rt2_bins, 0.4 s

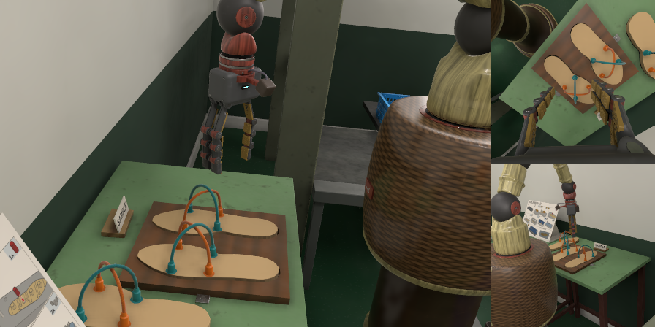R 523 91 197, -1 -3 -100, 71 70 -3, 80. Camera 537 1000 589, -5 -91 -41, -100 1 9

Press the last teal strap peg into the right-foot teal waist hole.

0 129 128 128 128 128 128 100
